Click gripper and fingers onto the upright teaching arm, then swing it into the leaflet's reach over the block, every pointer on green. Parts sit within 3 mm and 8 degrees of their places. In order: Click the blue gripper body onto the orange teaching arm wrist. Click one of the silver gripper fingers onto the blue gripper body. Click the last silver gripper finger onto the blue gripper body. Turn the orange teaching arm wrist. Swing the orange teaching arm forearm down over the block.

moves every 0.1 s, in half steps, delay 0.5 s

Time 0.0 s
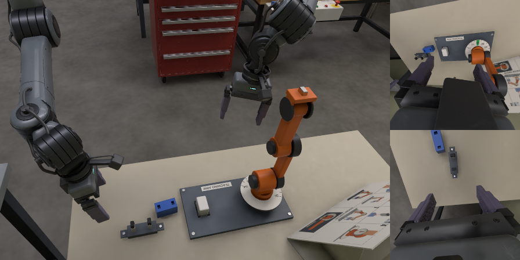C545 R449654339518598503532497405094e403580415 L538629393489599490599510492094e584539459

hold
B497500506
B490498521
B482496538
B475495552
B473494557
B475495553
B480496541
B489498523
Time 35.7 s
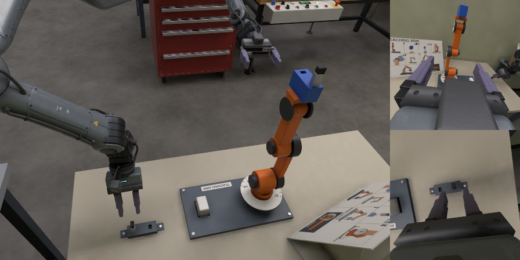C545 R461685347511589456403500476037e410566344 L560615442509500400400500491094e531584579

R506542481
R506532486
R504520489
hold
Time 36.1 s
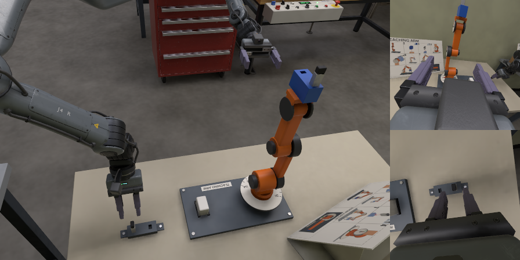C545 R461689345511589456403500476037e411567344 L560615442509500400400500491094e531584579

hold
R500500500
R500500500500500500463
hold
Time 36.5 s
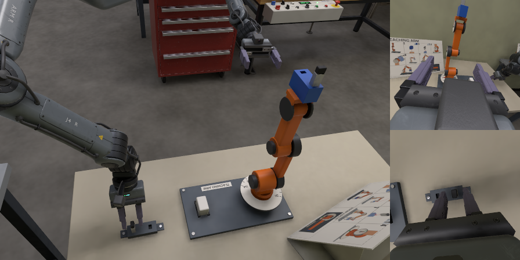C545 R462695342511589456403500476037e414571346 L560615442510500400400500490094e531584579

R500500500
hold
hold
hold
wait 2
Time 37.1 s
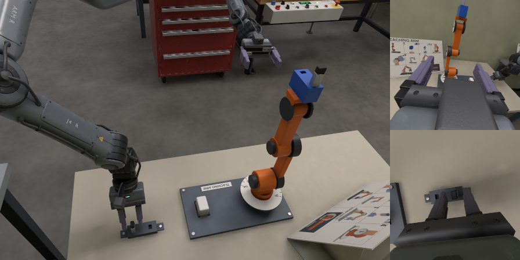C545 R462696342511589456403500476037e414571346 L560615442509500400400500491094e531584579

hold
hold
R500484500
R500464500
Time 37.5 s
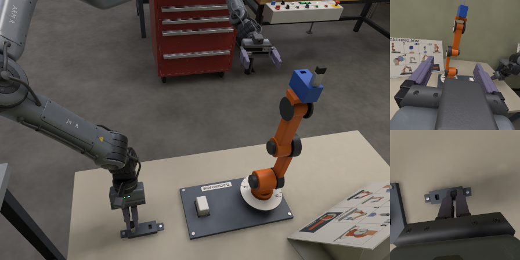C545 R462696342511589456403500476011e414571346 L560615442509500400400500491094e531584579

R504442500
R510428502501496502500e479458486
R526414507501486502500e481450485
R542408513500478500500e488452488
R553408516500472500500e493456490
R558408518500470500500e501458493
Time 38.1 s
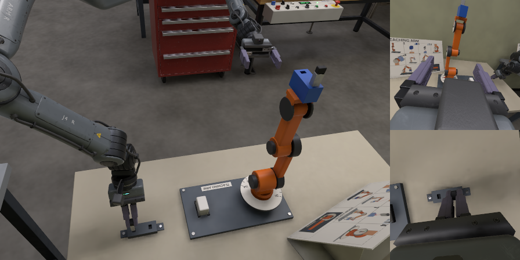C545 R462691342511589456403500476011e412569345 L560615442509500400400500491094e531584579

R559408520500470500500e505458493
R559410520500468500500
R559410520500468500500
R557410521501470502500
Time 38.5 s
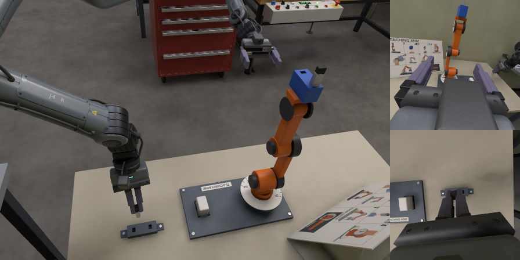C545 R471669345517589458408500461011e408557341 L560615442509500400400500491094e530584579

R559410520501470502500
R559410520500468500500e516456496
R557408521500468500500e517456498
R557408521500470500500e521456501
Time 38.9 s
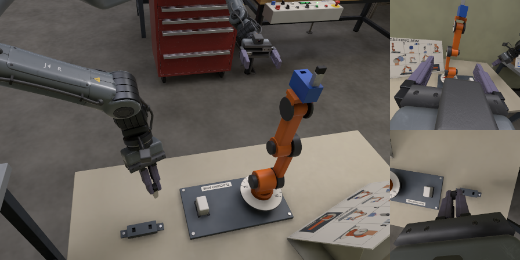C545 R483649349527589464419500441011e409548340 L560615442509500400400500491094e531584579

R557410521502470499500e517454503
R557410521502468499500
R557408521500468500500
R557408521500470500500
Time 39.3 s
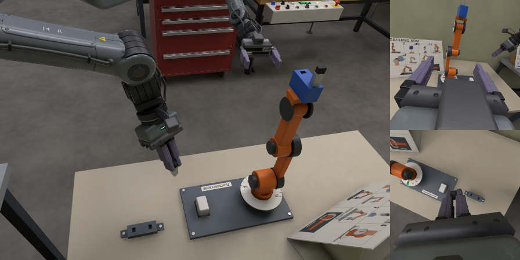C545 R496629354534589471436500423011e412539340 L560615442509500400400500491094e531584579

R557410521500470500500
R557410521500468500500
R557408521500468500500
R557408521500470500500e532454515
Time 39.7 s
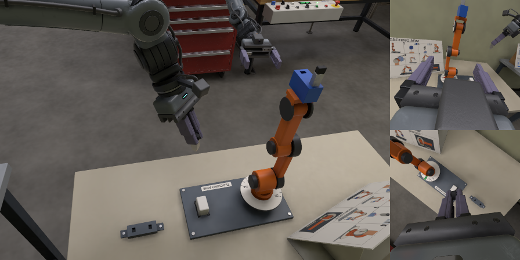C545 R508609358540589480456500410011e416529341 L559615442509500400400500491094e530584579

R558412523502470499500e537452520
R563416524502468499500
R574430528500470500500
R585446532499472498500
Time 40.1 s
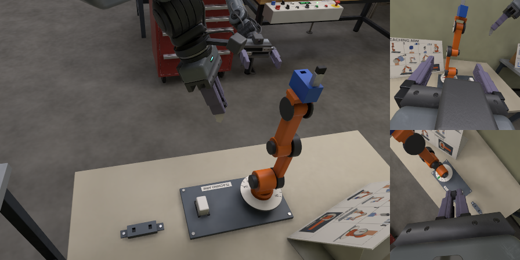C545 R519591363543589489476500403011e421523342 L560615442510500400400500490094e530584579

R596468535499474498500
R597488534500478500500
R585504532500484500500
R569508526499488498500
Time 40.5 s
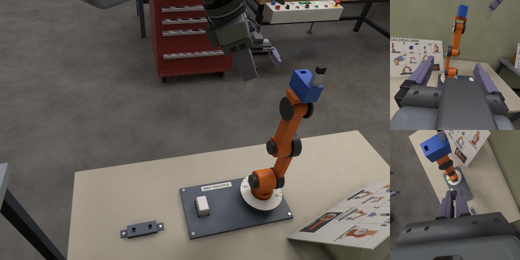C545 R533572368545590500499501400011e430513346 L559615442510500400400500490094e530584579

R548508516499492498500
R531504509
R515502504500498500500
hold
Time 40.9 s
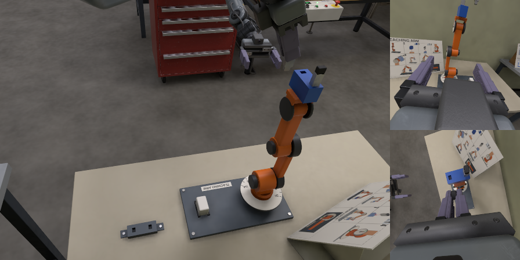C545 R555567376543590509519501402011e452509358 L560615442510500400400500490094e530584579

hold
hold
R498506501
R496510502500502500500
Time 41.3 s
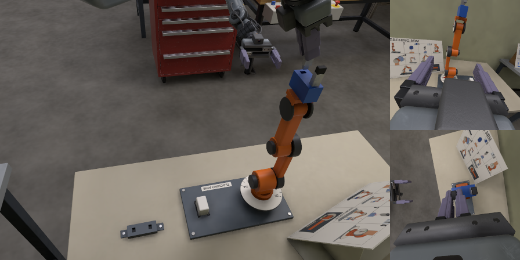C545 R563568379543589511523500403011e459509362 L560615442510500400400500490094e530584579

R496512502
R499512498
R499512498
R500508500
R500506500
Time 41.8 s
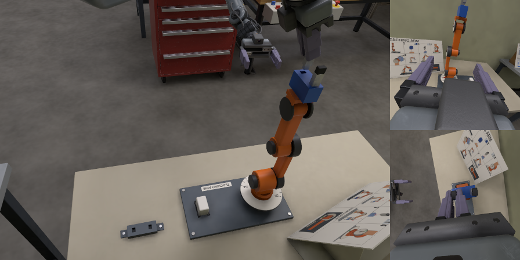C545 R563568379543589511523500403011e459510362 L560615442509500400400500491094e530584579

hold
hold
hold
R498506501
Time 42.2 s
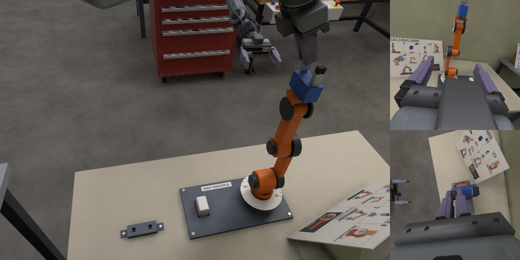C545 R562571379544589510522500402011e458511361 L560615442509500400400500491094e530584579

R497514499
R496516497499500503500
R496518497
R494524496498500505500
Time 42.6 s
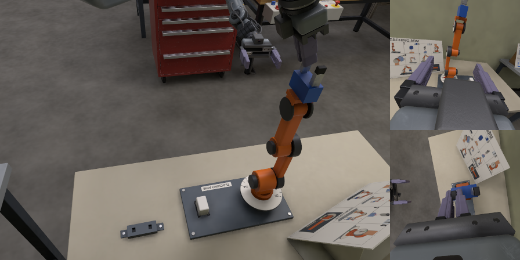C545 R562572379544589510522501402011e459511361 L560615442509500400400500491094e530584579

R494528496
hold
R494524496
R495514498499500503500
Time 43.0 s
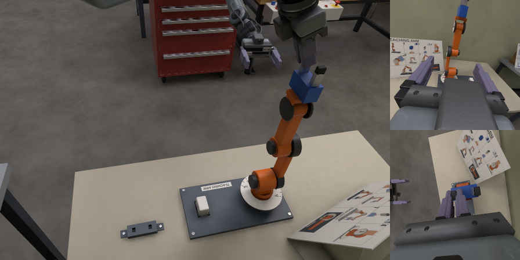C545 R562573379544589511522501403011e459512361 L560614442509500400400500491094e530584579

R498502501
R500500500498500501500
R500500500500500500500
hold
hold
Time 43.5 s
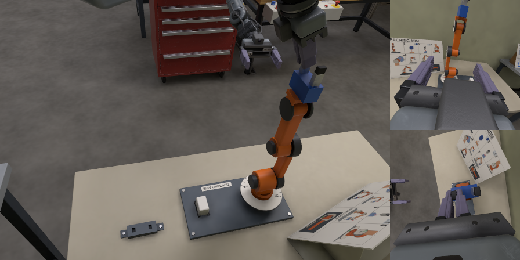C545 R562573379544589511523501403011e458512360 L560615442509500400400500491094e530584579

R500496500
R500492500
hold
hold
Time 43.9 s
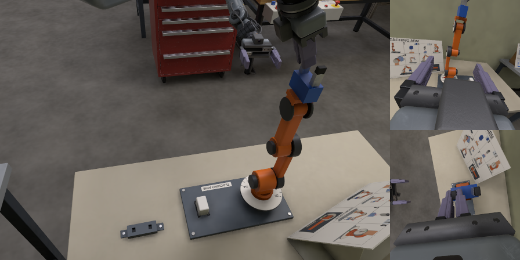C545 R562573379544589511523500403011e459512361 L560614442509500400400500491094e531584579

hold
hold
hold
R500496500
R500500500500500500523
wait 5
R497502499
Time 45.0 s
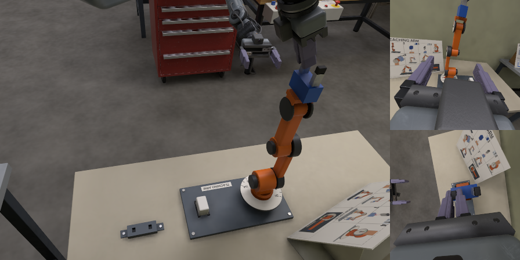C545 R562573379544589510523500403011e459512361 L559615442509500400400500491094e530584579

hold
hold
hold
R490488498
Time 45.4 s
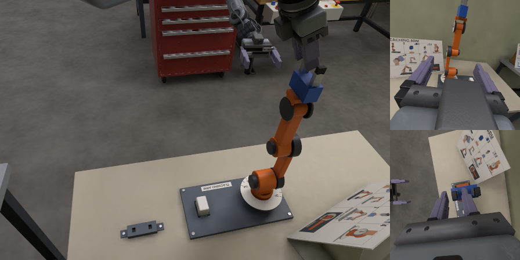C545 R563572379544589511523500403034e459512361 L560615442509500400400500491094e530584579

R478474495499502498500
R471470501497514495500
R470478511495528489540e465484484
R477490520493540486540
R483498524491546482540
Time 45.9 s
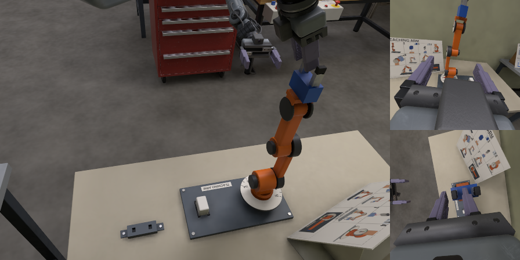C545 R562573379544589511523500403034e458512360 L560615442509500400400500491094e530584579

R487504524490548480540
R489508523492548479540
R494514519492548479540e537482533
R497518513491548482530e546464553
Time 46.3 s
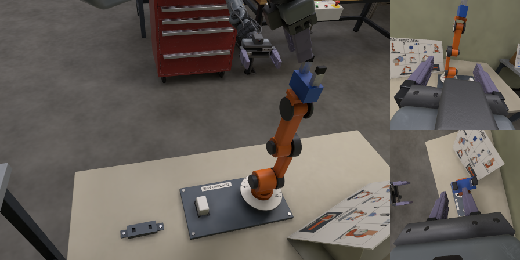C545 R556567380550587501508496400034e451509357 L560615442509500400400500491094e531584579

R504526503491550482500e556458573
R509534496490550480500e564464584
R516540488490548480500e571478594
R522544482490548480500e575494601
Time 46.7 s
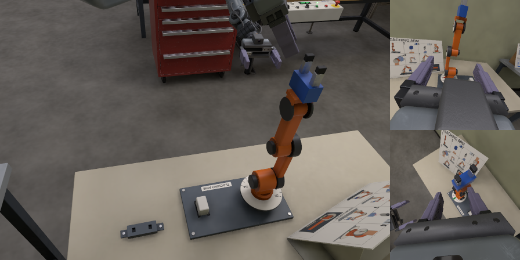C545 R553568385558579479475492403064e453508359 L560615442509500400400500491094e531584579

R522544480491544482500e568508600
R521540483493538486500e557516592
R515532486495528489500e543518573
R509522491496520493500e528518547
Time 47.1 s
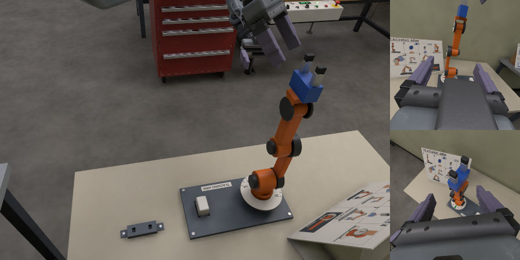C545 R555575385555567450437493422094e469499379 L560614442509500400400500491094e530584579

R503512496500510496500
R502502499499504498500
hold
hold
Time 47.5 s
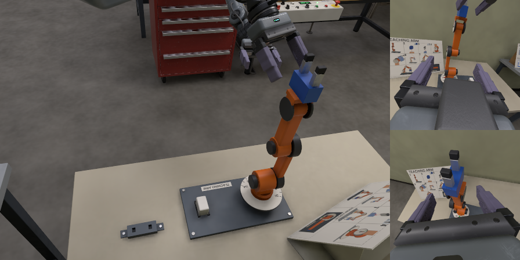C545 R559584381544557430416498445094e481502398 L560615442510500400400500490094e530584579

R503504496500506500500
R506508490500516500500
R509512487500524500500
R513514485500526500482
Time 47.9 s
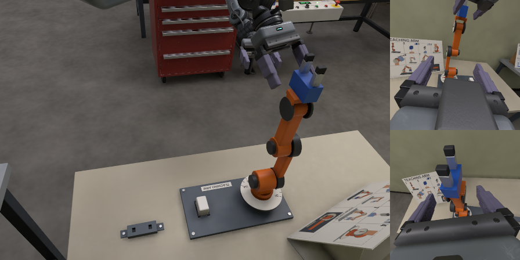C545 R560586380540555427413500452094e483504401 L560615442509500400400500491094e530584579

R512516483500524500500
R510516479500522500500
R509516478500514500500
R505514479500506500500
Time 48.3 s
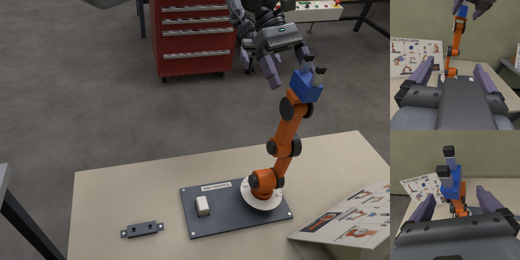C545 R561587379534555424409500459094e486509405 L560615442510500400400500490094e530584579

R503508487
hold
hold
R500500500500500500460
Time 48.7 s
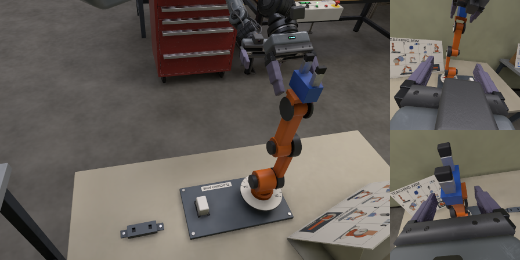C545 R564590375520555419403500475075e491518410 L560615442510500400400500490094e530584579

R500500500500500500460
R500500500500500500460
hold
R500500500500500500460
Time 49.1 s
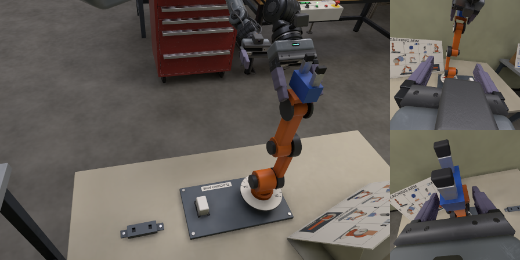C545 R564592373519555419403500477076e491519410 L560615442509500400400500491094e530584579

R500500500500500500490
R500500500500500500490
R500500500500500500490
hold
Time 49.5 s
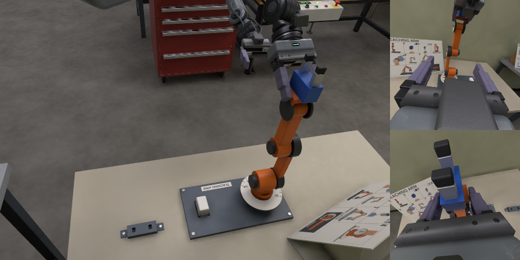C545 R564592373519555419403500477056e491519410 L560615442509500400400500491094e531584579

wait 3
R502500499500492500500 L500500500500500500470
R502500499500484500500
R503500501500476500500
R503500501500468500500
R503500501500464500500
R503500501503462501500
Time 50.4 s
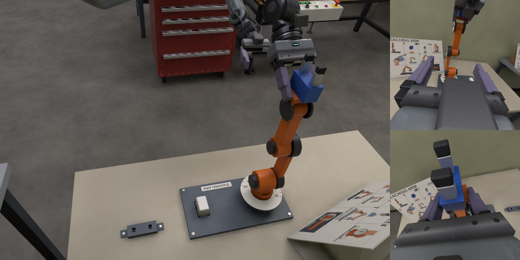C545 R564592373519555419403500476056e491519410 L560615442509500400400500491094e531584579

R503500501503460501500e460472428
R503500501503460501500e455484418
R503500501502460499500e449490416
R503500501502462499500e446496418
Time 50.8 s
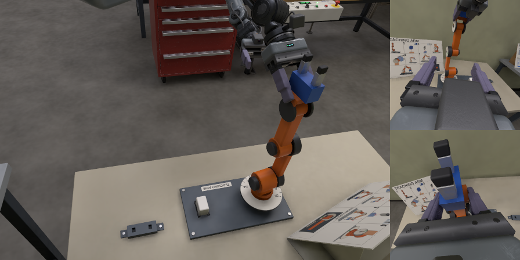C545 R564592373537554425410500455056e486511400 L559615442509500400400500491068e531584579

R503500501502462499500e442502419
R503500501502460499500e438506419
R503500501503460501500e433516419
R501500502503462501500e430526423
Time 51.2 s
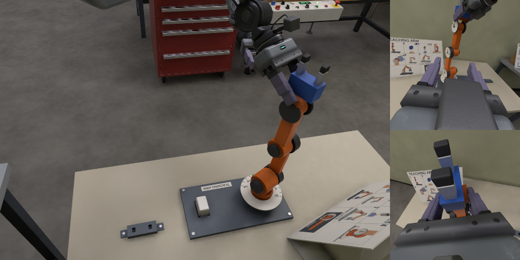C545 R565592373557555439427499431056e477506384 L559615442509500400400500491064e531584579

R501500502502462499500e434526434
R501500502502460499500e434530439
R501500502503460501500e436540443
R501500502501460502500
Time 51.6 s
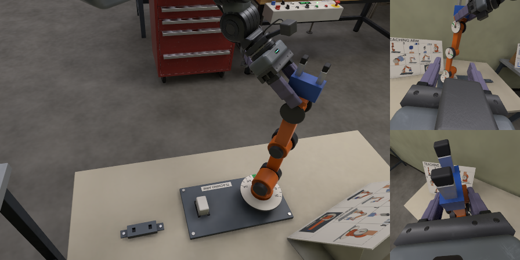C545 R565592373572555458450499414056e464508368 L559615442509500400400500491064e530584579

R501500502502460499500e454522469
R499500503502460499500e460526473
R499500503500460500500e463534474
R499500503501462502500
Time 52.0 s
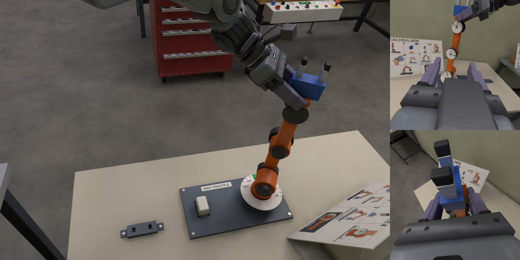C545 R565592373581555480476500403056e451515355 L559615442509500400400500491064e530584579

R498500501502466499500
R498500501502474499500
R496500500503486492500
R493500499505494482500
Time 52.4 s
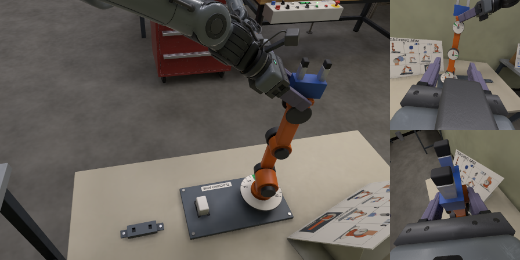C545 R565592374584555500501500400056e444519350 L560615442509500400400500491064e531584579

R490500498506496472500
R488502499508496467500 L498500496
R487502497509498464500 L499500480
R487504497509498464500 L501500462500498500500
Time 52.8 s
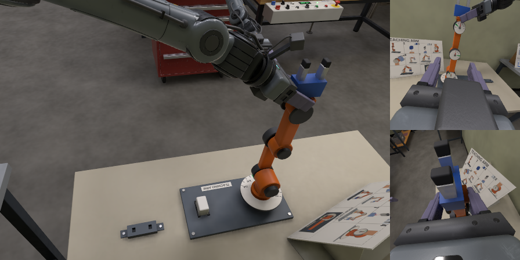C545 R565592374583553519522500402056e440523347 L560614442509500400400500491064e530584579

R487504497510498466500 L501500439500494500500
R487506497508498467500 L502500423500494500500
R487506497510498466500 L502500410500494500500
R487508497509500464500 L502500405500494500500
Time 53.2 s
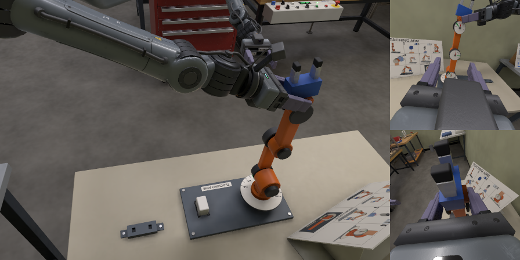C545 R564592374592534522523500403056e435531344 L560615441509500400400500491064e530584578

R487510497510500466500e514566515 L501502403501494502500
R489510496508500467500 L501502403501492502500
R489512496508500467500 L500500402502492499500
R490512498510502466500 L499502404502492499500
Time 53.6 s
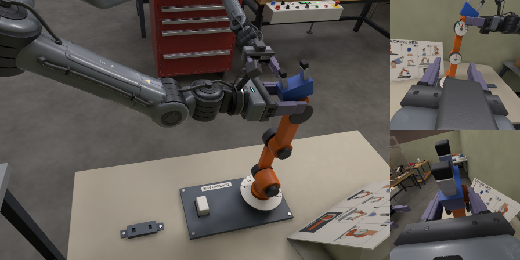C545 R561592373597507523523500403056e432545343 L560615427513500401401500487064e530594569

R490514498509504469500 L503500416500494500500
R493512499507502474500 L501502430501494502500
R495512498505502479500 L502502450
R496512500504502485500 L499502467
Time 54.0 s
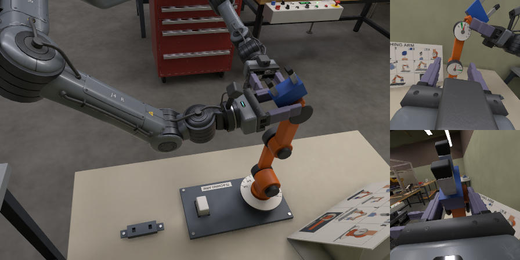C545 R559593372594475524525500403056e435564348 L561615403518500402402500482064e530608545

L502502486500498500500
L500502496
R498508501501502502500
hold
